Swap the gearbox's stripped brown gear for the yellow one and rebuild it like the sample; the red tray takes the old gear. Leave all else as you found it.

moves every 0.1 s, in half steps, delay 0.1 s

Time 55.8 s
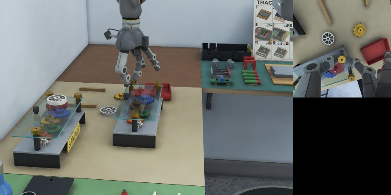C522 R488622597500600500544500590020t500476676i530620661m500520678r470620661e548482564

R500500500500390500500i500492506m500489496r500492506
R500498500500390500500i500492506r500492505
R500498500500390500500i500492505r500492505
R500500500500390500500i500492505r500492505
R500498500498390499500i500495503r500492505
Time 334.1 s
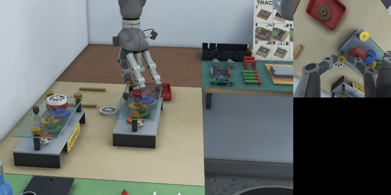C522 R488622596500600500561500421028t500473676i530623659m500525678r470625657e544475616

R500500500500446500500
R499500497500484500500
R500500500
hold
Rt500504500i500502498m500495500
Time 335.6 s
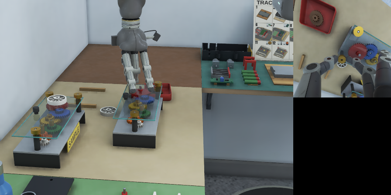C522 R488622596500600500515500401020t500476676i530612667m500520678r470618663e544473611

R498500499502594501500i500494504r500492505
R498498499502594501500i500497502r500492505
R496500500502598501500r500493505
R493508502505600498500i500500499m500487496r500492505
R495504502504598500500
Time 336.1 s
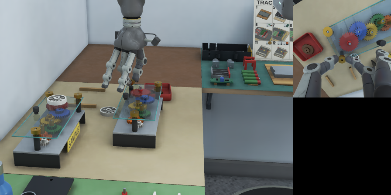C522 R488621596500600499438499421019t500477675i530607671m500520678r470607671e545472603

R498502506502596501500i500497501m500489497r500500499
R498504506502596501500i500493503r500500499
R500504506501596498500i500492504r500499500
R500504506500594500500i500492504r500495503
R502504505500594500500i500494503r500494503
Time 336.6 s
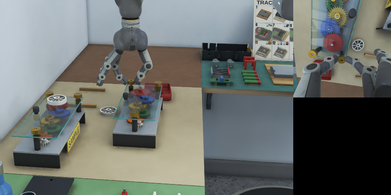C522 R487622596500600500400500503019t500476676i530600673m500519678r470601673e545472591

R502504505501594498500
R504504506501594498500
R505504504501596498500
R505504504501596498500
R507504503500594500500
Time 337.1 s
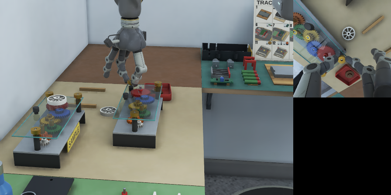C522 R487622596500600500450500586019t500476676i530595676m500519678r470595676e546476578

R507504503500596500500
R508504501501596498500
R507504498501594498500
R507504498501594498500
R507504498500588500500
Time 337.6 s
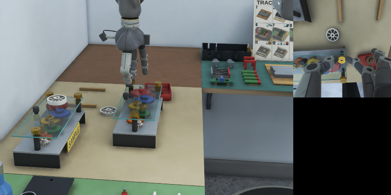C522 R487622597500600500530500596019t500477676i530595676m500520678r470595676e547479568

R506504496500554500500
hold
R504504495499502497500
hold
hold
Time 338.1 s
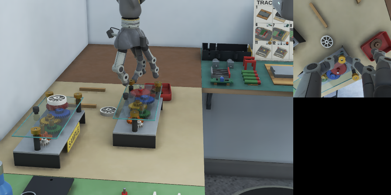C522 R487622597500600501567500574019t500477676i530595676m500520678r470595676e548483562

R500500500500500500500
hold
hold
hold
R500500500500500500500
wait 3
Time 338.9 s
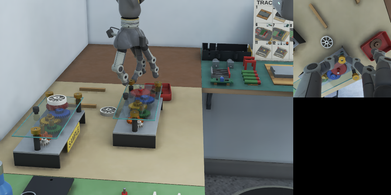C522 R487621597500600501568499574019t500478675i530595676m500520678r470595676e548483562

Rt500506498r500499500
R503502497498494499500t500503499m500494498
R507506494498482499500t500499500m500501500r500501500
R507506494498452499500t500498500m500502500r500501500
R506504496500422500500t500497500m500503500
R502500501500408500500t500497500m500502500
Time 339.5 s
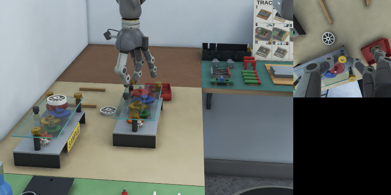C522 R488622596500600500546500589024t500476676i530595676m500523679r470596676e548481565

R501498503500406500500
R499500502500406500500t500499500
R500500500501408498500i500514493m500501500r500513493
R500498500501408498500i500520489r500520488
R500500500500406500500i500523485r500522486
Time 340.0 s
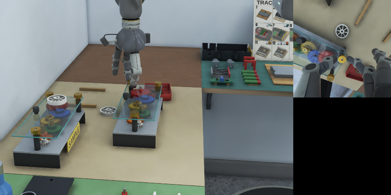C522 R488622596500600501459499591028t500473676i530601674m500524679r470601674e546476576

R500500500498406499500t500499500r500515489
R500500500498408499500i500511491m500500499r500511491
R500500500500408500500i500507494
R500500500500408500500i500505496r500505496
R500498500500408500500i500503498
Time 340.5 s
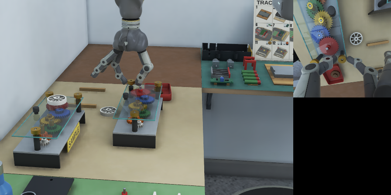C522 R488622596500600500403500523029t500473676i530622658m500525678r470623658e545473588

R500498500500408500500
R502500501501408498500
R502500501501408498500
R500500500500408500500
R500500500500408500500
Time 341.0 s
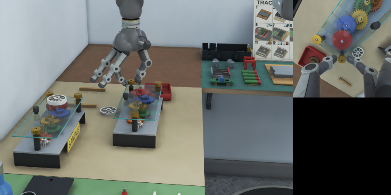C522 R488622596500600501421500438029t500473676i530625657m500525678r470625657e544472599

R502500501500408500500
R500500500498408499500
R500500500500408500500
R499500502500408500500
R502500501500408500500
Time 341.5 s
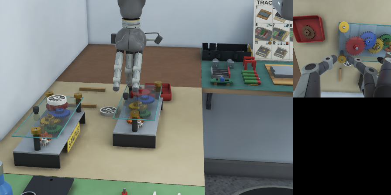C522 R488622596500600500509500400029t500473676i530625657m500525678r470625657e544473612

R500500500500408500500e500508528
R500500500500408500500
R501500498500414500500
R502500501500446500500
hold
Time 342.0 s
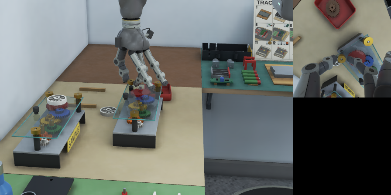C522 R488622596500600500574500433029t500473676i530625657m500525678r470625657e545475618

hold
hold
R500500500500504500500t500504500m500497500
R500500500500508500500t500505500m500496500
R500500500500520500500m500496500
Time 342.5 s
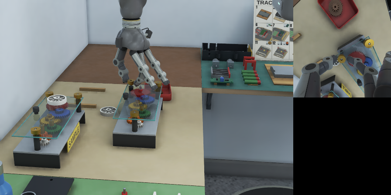C522 R488622596500600500575500434027t500474676i530625657m500524678r470625657e545475619

R500500500500536500500t500499500m500496500
R500500500500562500500t500501500m500499500
R500500500500584500500t500504499i500499501m500496499r500498502
R500500500500594500500t500508498i500495504m500491497r500495505
R500500500500596500500t500509497i500491508m500489496r500493506
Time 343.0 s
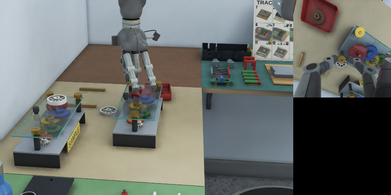C522 R488622596500600500520500402022t500476676i530623658m500521678r470623658e544474612

R500500500500596500500m500489496r500492507
R500500500500594500500t500508497i500492506m500488496r500492506
R500498500500594500500i500492506r500492506
R498500499500596500500r500492506
R498500499501596498500i500492505r500492505
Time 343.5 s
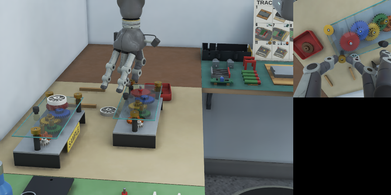C522 R488622596500600500441500419020t500477676i530613667m500520678r470613667e544472605

R500498500500596500500
R500500500502596501500i500495503r500497502
R500500500502594501500i500494503r500496502e502502449
R500500500500594500500t500508498i500494504r500495503
R501500503500594500500i500495503r500497502
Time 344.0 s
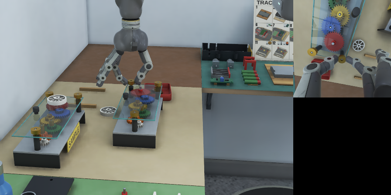C522 R487622596500600500400500507020t500477676i530602673m500520678r470603673e545473591

R501500503500594500500i500496502r500497501
R502500501500594500500i500499500r500499501
R502500501500594500500
R502500501500594500500i500498500m500489496r500498501
R502500501500596500500i500497501r500502499
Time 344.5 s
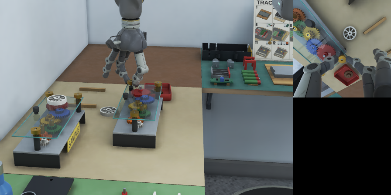C522 R487622596500600500445500584020t500477676i530599674m500520678r470601674e546475580

R502500501500596500500i500496502
R502500501500594500500i500497501m500488496r500502499
R502500501500594500500r500502498
R502500501500594500500
R503500499500594500500r500501499
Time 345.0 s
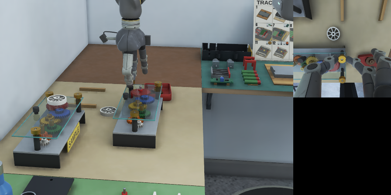C522 R488622597500600500525500597020t500477676i530594676m500520678r470603673e547478571

R503500499500596500500r500496502
R503500499500588500500
R503500499500554500500
Rr500496502
hold
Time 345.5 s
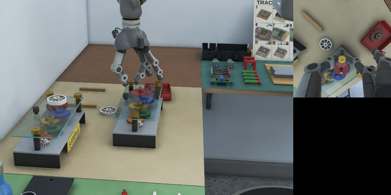C522 R488622597500600500582500557020t500477676i530594676m500520678r470600674e549484561

hold
R501500498501494498500t500504499m500494498r500499500
R501500498501484498500t500499500m500499500r500502499
R500500500500450500500t500498500m500501500r500502499
R502500501500416500500t500497500m500503500
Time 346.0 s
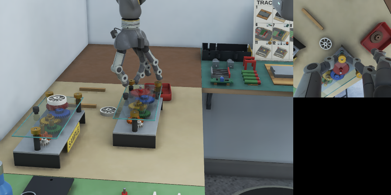C522 R488622596500600500576500565022t500476676i530594676m500521678r470598675e548484561

R500500500500402500500t500497500m500503500e493480536
R500500500500402500500
R500500500500402500500t500498500
R499500502500402500500t500498500
R499500502500402500500
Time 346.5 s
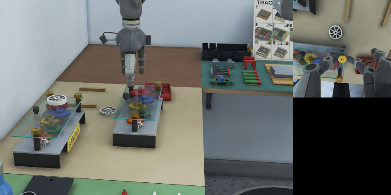C522 R488622596500600500493500600028t500473676i530594676m500524678r470599675e547478571

R500500500500402500500
R501500498500402500500
R500500500500402500500
R499500502501402498500
R500500500501402498500
